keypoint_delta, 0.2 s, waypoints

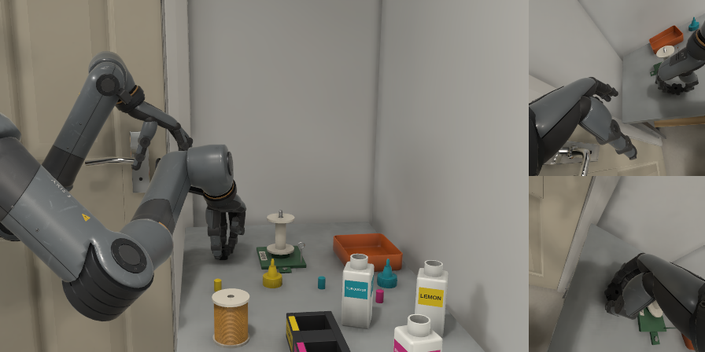R -86 421 1142, -1 100 0, 26 1 97, 34, tips 17 20 124, 26 70 125, 6 72 125, -14 43 57. L -218 265 1248, 0 100 0, -86 0 -51, 96, tips 17 13 122, 29 -106 123, 6 -107 125, -18 -107 121. Base. Camera 1300, 0 23 97, 100 0 0

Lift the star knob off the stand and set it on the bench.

R500503500505501515497500485t501508499i500497500m500494498r500500500 L500500500 B500500500
